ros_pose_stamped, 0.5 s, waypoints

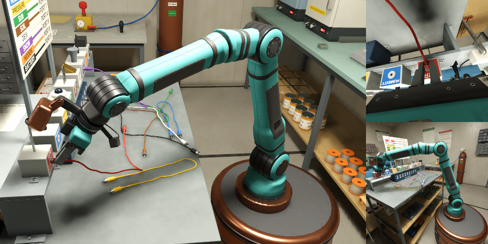R 826 405 977, 61 2 -79, -4 100 0, 13. Base. Camera 594 1147 1521, -10 -86 -51, -99 10 4
pose: {position: {x: 0.8264, y: 0.4053, z: 0.9772}, orientation: {x: -0.018, y: 0.946, z: 0.007, w: 0.324}}
gripper: {position: 0.0135}
base: {forward: 0.0000, left: 0.0000, turn_left: 0.000}

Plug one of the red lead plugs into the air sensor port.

pose: {position: {x: 0.8248, y: 0.4054, z: 0.9768}, orientation: {x: -0.018, y: 0.946, z: 0.007, w: 0.322}}
gripper: {position: 0.0005}
base: {forward: 0.0001, left: 0.0000, turn_left: 0.000}
